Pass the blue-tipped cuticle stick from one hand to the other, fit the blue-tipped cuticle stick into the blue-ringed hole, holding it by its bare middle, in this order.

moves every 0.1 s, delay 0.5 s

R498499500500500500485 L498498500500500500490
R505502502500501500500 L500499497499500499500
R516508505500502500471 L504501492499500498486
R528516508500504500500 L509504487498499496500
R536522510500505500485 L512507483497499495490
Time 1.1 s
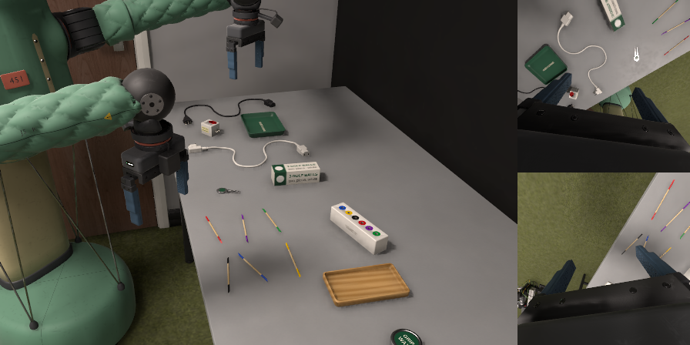C530 R455625431500600500556500583110e333587398 L492603560500600500445500417110e477567684

R540527512500506499500 L514508481496499494500
R538528512500506499485e541514520 L514507480495499494490
R537530512500507499500e542515522 L514507478495498493500
R536529511500507499486e540516523 L515507478495498493490
R533534510500507499500e537518523 L516509477495499493500
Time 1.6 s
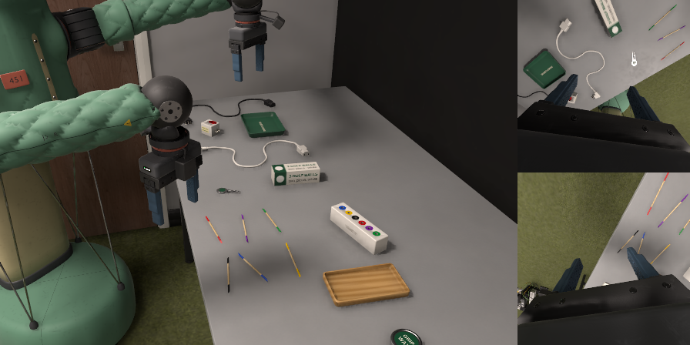C530 R463630433499600500559500581071e340588400 L494604556504600498445501416081e478567682

R532536509499508499485 L518510475495499492490
R529538508499508499500 L518509473495498492500e508502479
R525542509500509499500 L519510472494498491500
R519538506500508499500 L517508475494499492500
R512530504500506499500 L513506481495499494500
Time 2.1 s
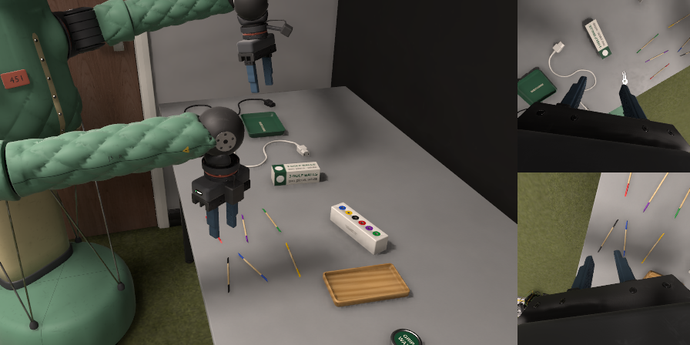C530 R484646439499600501568500573037e359595410 L503610545515598490448500415060e481568676

R505517502500504499500 L507503488497499496500
R501506501 L502499495
R499499500
hold
hold
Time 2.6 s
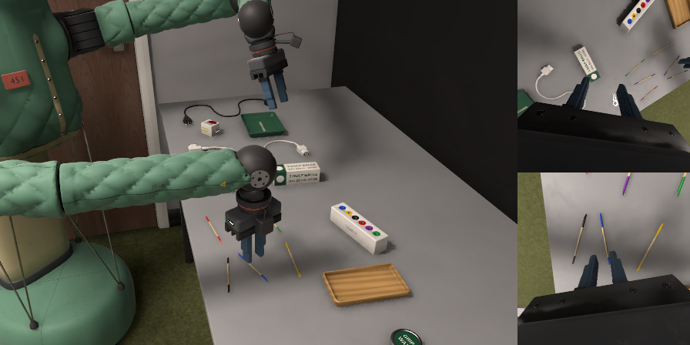C530 R498667443499600500578500562022e372605420 L514616531529594482450499414050e484570667

hold
hold
R497498499 L497497499
R497497499
hold
hold
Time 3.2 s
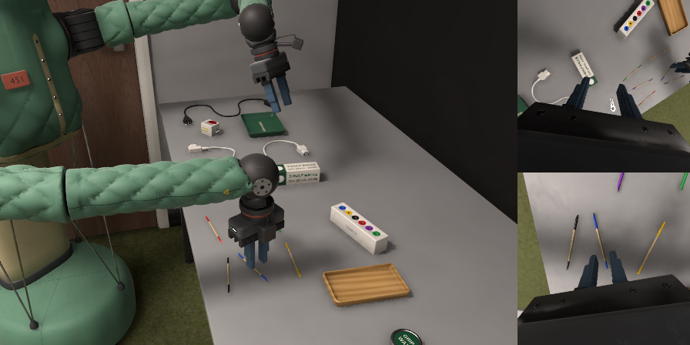C530 R499670444500600500580500561022e374608421 L515616529531593480450498413050e485571666

hold
R499499500
R499501500
R499503500
R499504500499500500500
R500504500
R500504500e509504508
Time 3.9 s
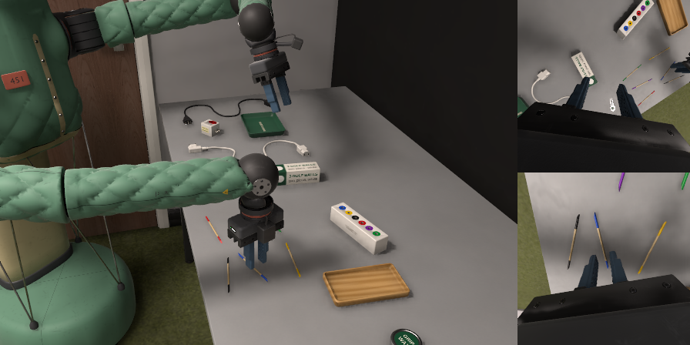C530 R499670443500600500580500560022e373608421 L515616529531593480450498413050e485571666

R499504500e508503507
R499503499
R499503500
R499502500
R499502500
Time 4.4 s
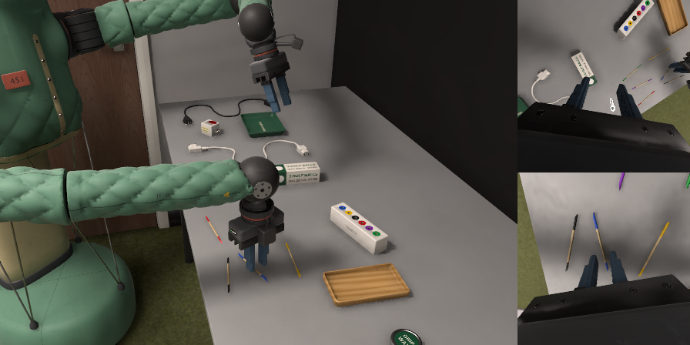C530 R499673444500600500580500561022e374609422 L515616529531593480450498413050e485571666

R498501499
R498502500
R498501500
R498498500
hold
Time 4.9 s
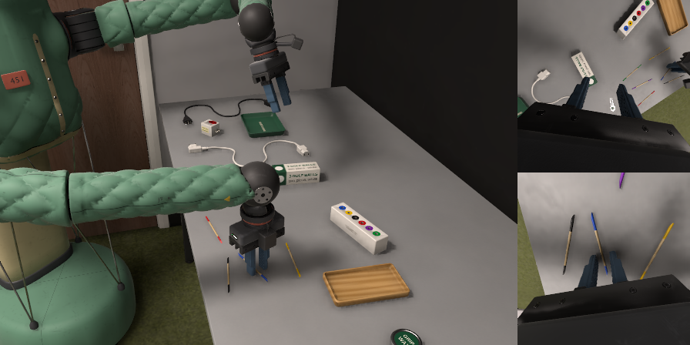C530 R500675444500600500580500561022e374609422 L515616529531593480450498413050e485571666

hold
hold
R499498500
hold
R499499500500500500478
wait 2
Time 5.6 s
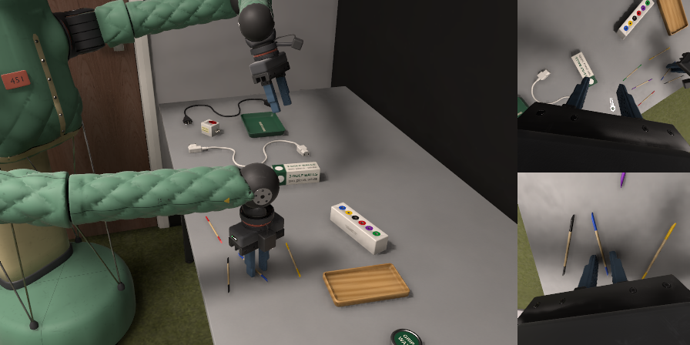C530 R499676443500600500580500560022e374609422 L515616529531593480450498413050e485571666

hold
R499498500 L499499499500500500496
R499493501504502500500 L501500497499500498500
R499487502508504501500 L504501494498500497491
R499481504513505502500 L506502490498500495500
R500479507516506502500 L508503487498499494496
R502478507517508502500 L510504486497499493500
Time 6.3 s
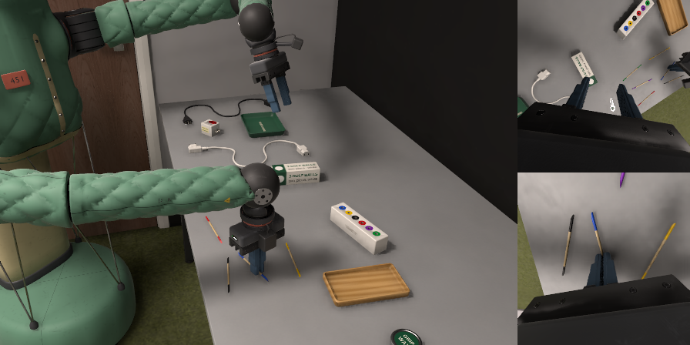C530 R499676444500600500580500561003e374609422 L515616529531593480450498413050e485571666

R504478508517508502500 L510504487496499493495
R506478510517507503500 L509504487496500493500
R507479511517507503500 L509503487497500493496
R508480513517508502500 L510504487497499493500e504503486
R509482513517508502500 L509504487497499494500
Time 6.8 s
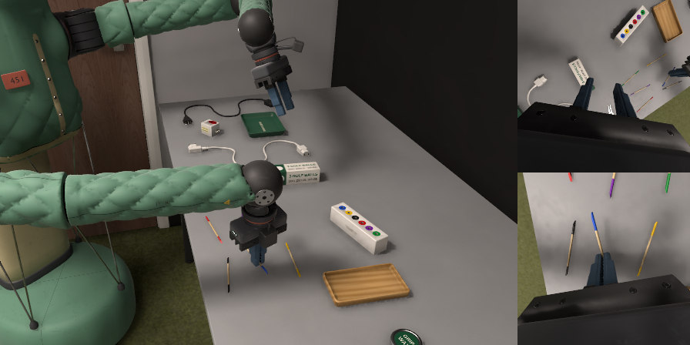C530 R500669445498599517584493554003e374611422 L518618525537590478451499413037e486572663

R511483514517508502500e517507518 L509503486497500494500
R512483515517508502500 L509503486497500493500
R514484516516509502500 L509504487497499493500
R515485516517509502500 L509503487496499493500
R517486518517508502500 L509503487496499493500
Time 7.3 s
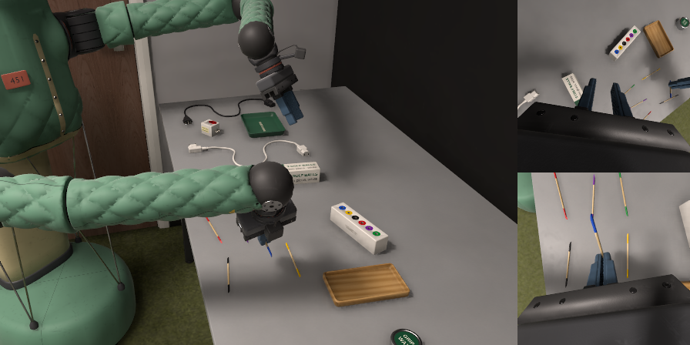C530 R504659451498589546591483537003e377614425 L524621518548584473452499412028e487574659

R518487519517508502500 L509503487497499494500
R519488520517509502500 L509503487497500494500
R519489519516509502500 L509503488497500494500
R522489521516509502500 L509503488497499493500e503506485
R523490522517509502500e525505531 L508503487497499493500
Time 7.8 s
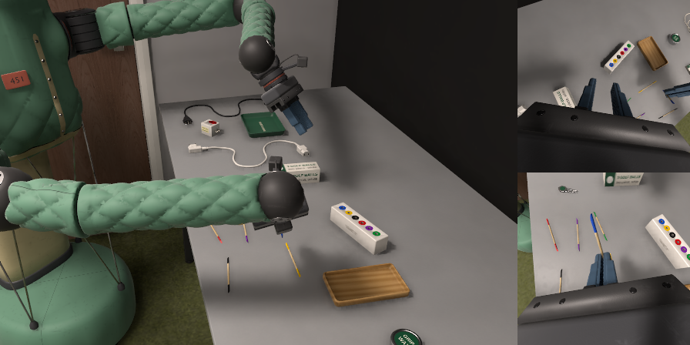C530 R511651458504570571596478516003e382618431 L530623511557576469453500412028e489576654

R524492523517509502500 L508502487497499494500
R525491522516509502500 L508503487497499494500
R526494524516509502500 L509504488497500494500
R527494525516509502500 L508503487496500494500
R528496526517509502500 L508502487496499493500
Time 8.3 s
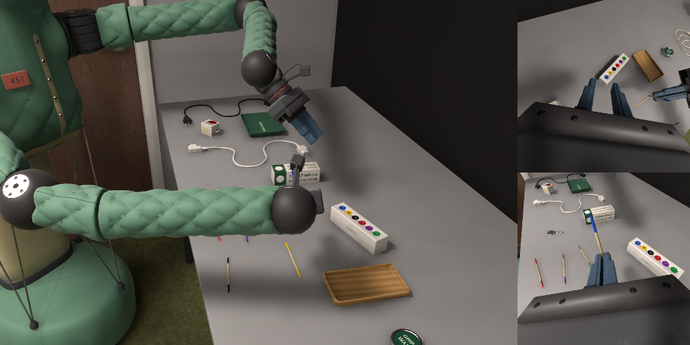C530 R523645469514546588598481495003e389624440 L536626504566567466454500411028e490579649

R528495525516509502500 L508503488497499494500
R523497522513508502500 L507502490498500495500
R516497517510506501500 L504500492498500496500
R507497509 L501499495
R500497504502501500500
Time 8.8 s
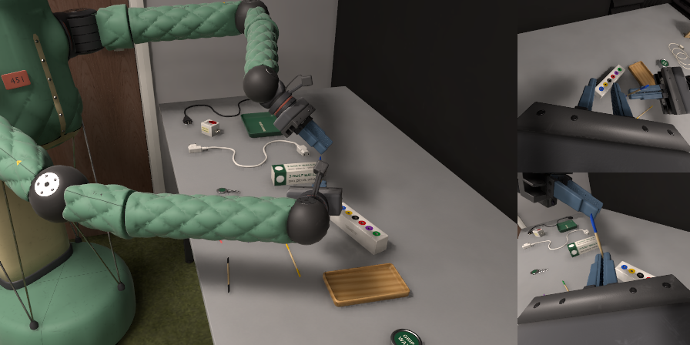C530 R538642481527519594596491475003e398630454 L541629497573558463455500411028e491583644

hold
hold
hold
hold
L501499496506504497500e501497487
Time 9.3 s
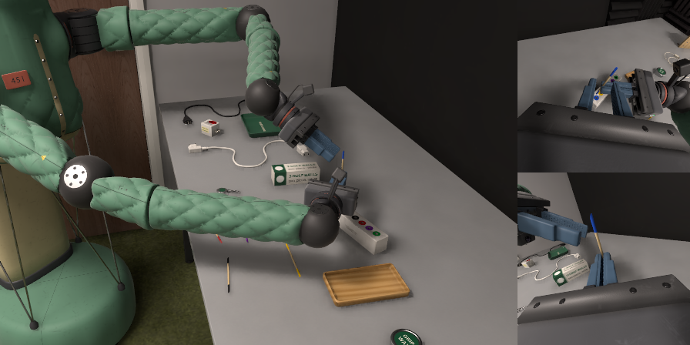C530 R550642491537500593593500463003e405631468 L545631493577550461455500410028e492586639

L503500493512507495500e501492483
L503501492513508496500e501493482
L504503494509506497500e501499485
Re510488513 L510505493504503498500e502504485
L514509493e501508484
R495497500 L510507495501500500500e501509486
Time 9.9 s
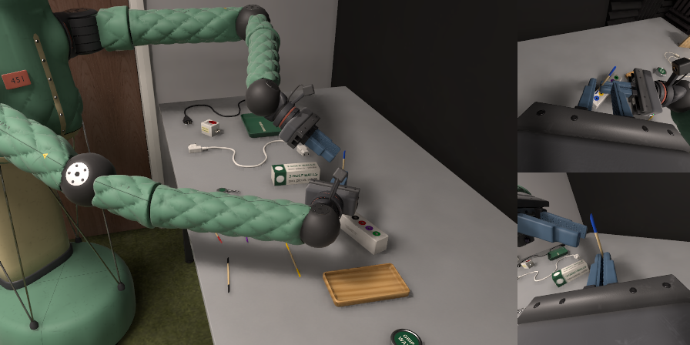C530 R550642491537500593593500463003e406630468 L545631492577550461454503411028e492585638

hold
hold
L498497500500500500472
R495497501
hold
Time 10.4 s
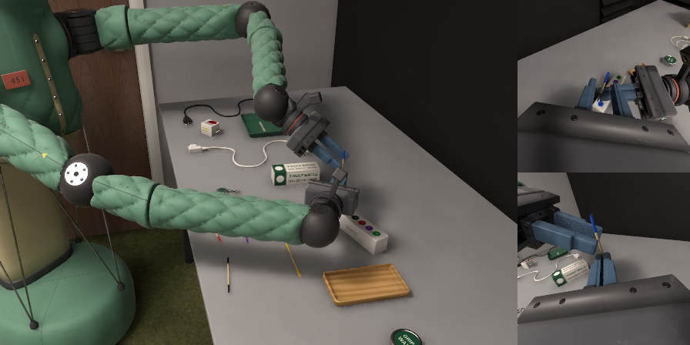C530 R550642491537500593593500463003e405631467 L550634488577552462447517417028e492583633

hold
hold
L498498500
hold
hold
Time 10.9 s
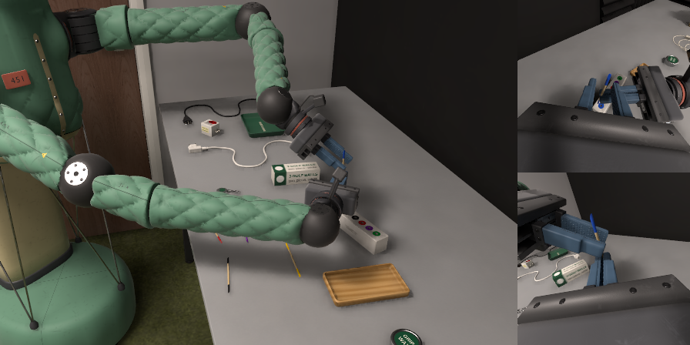C530 R550642491537500593593500463003e405630468 L552634488576552462447518417028e492583633

hold
R495497501500501500515
hold
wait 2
R495497499499500500518
R492497491
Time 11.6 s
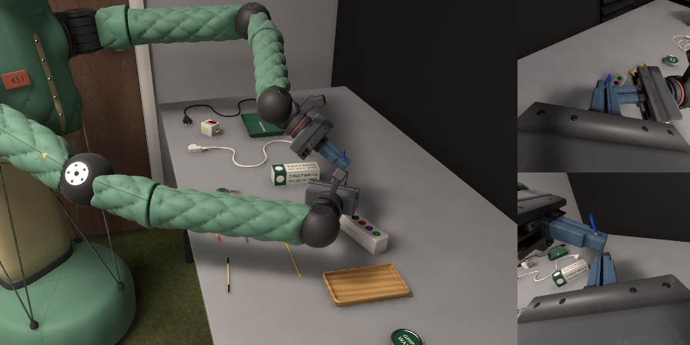C530 R550642491537500593593500463003e405630468 L552635488576552462447517417003e492583633

R488497482500500500517 L499501500499500500500
R484498472 L502512500494501502500
R482498467500500500517 L506524500489502504500
R481497465 L505525501488502505500e501527504
R481497465e503485497 L502519501491501503500
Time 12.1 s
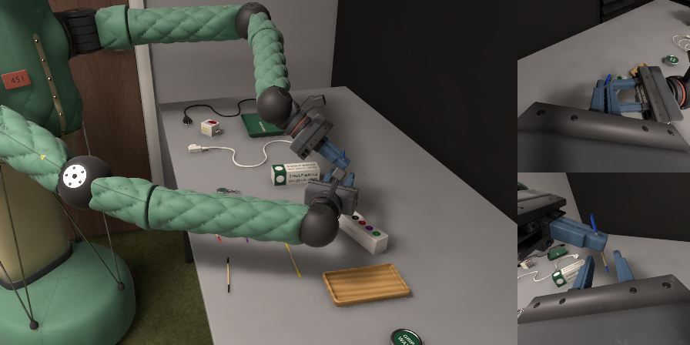C530 R550642490537500593593500463036e404631466 L551635488576552462447518417003e492583632

R483497471e506483502 L499508499495501501500
R487495480e509482508
R490498491e512486513
hold
hold
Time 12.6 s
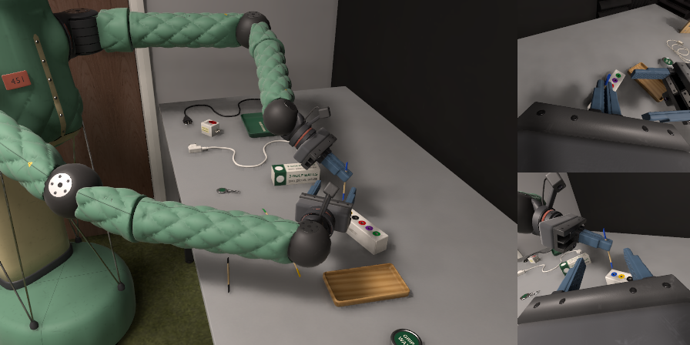C530 R543642474538501593593500462070e400632459 L554644488573550453445503417003e492591636

L499499501
hold
hold
R495496501
R495496501500501500500 L498497500
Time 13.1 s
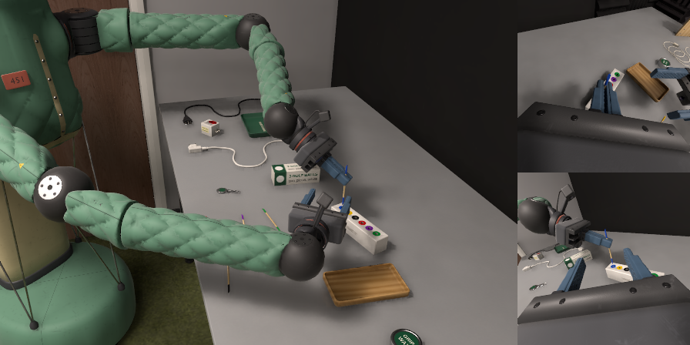C530 R540642467537500593593500463070e398631454 L554645488572549452444500417003e492592637

hold
hold
hold
hold
L499499500500500501500
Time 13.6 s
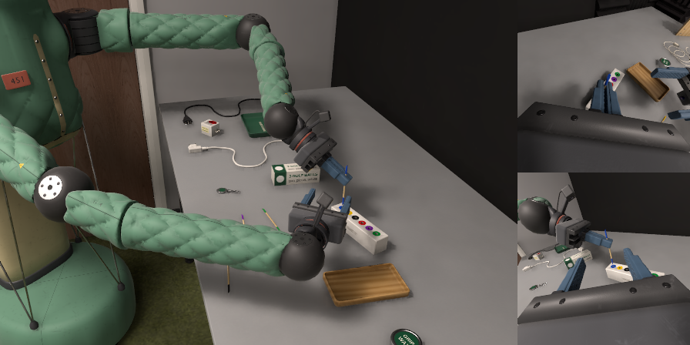C530 R540641467538500593593500462070e398631454 L554646488572549452444501417003e492592637

L500501501
L500502501
hold
L499500500
L499501500
L498502499
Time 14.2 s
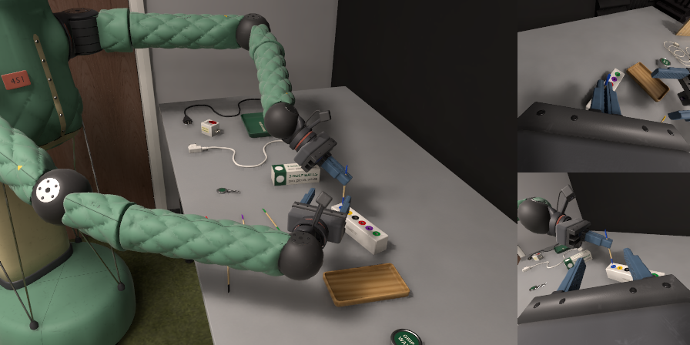C530 R540641467538500592592500462070e397632454 L554646488572550452444500417003e492592637

L498501499
L499501500
L499502500
L499503500
L498504500
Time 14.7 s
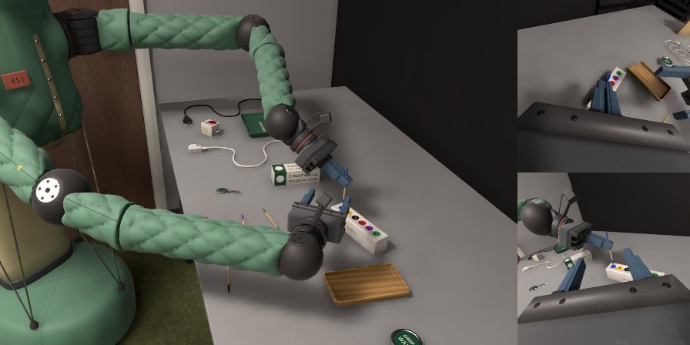C530 R540641467538500592592500462070e397632453 L554647488572550452444500417003e492593637

L498504500
L498504500
L499504499
L499504499
L498504500
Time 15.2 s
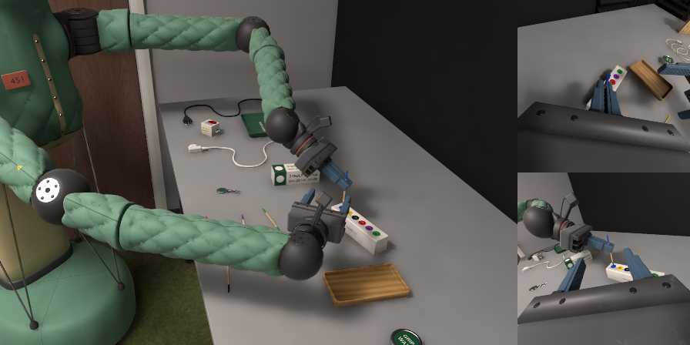C530 R540641467538500592592500462070e397632453 L554650488572550452444500417003e492595637

L498504500
L498504500
L499503500
L499503500
L498503499
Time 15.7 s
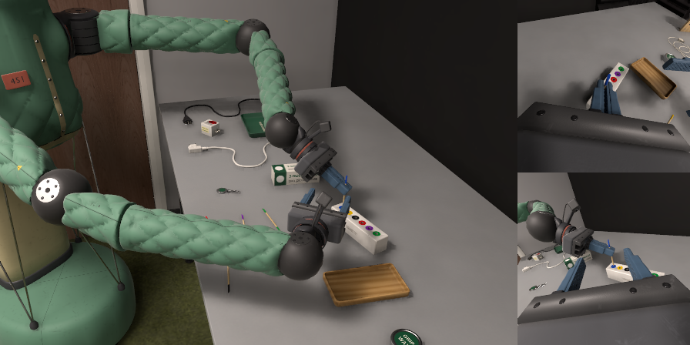C530 R540641467538500592592500462070e397632453 L554653488572550452444500417003e492597637

L498502499
L498502500
L499502500
L499503500
L499498500
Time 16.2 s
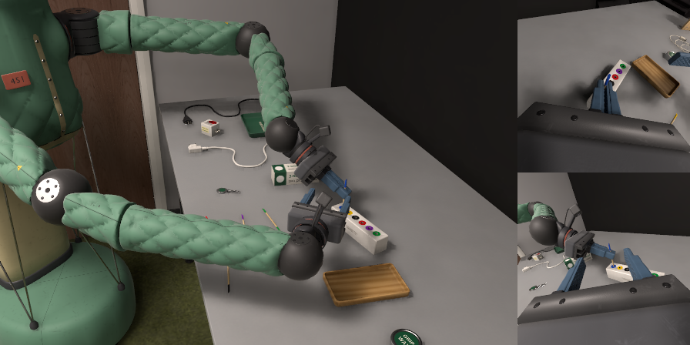C530 R540641467538500592592500462070e397632453 L554656488572550452444500417003e492599637

hold
hold
hold
L498498500
hold
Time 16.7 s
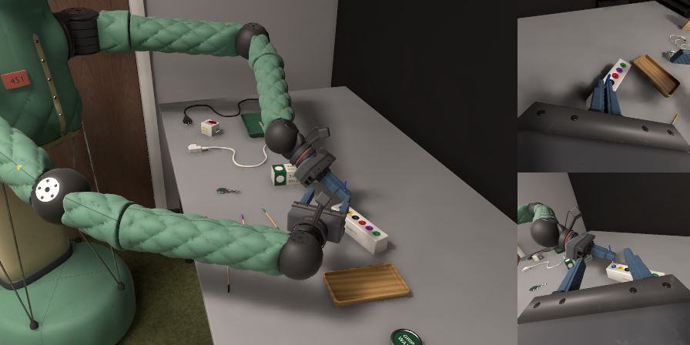C530 R540641467538500592592500462070e397632454 L554656488572550452444500417003e492600637

R496497501 L498498500500500500521
hold
hold
hold
L495494502500500500512
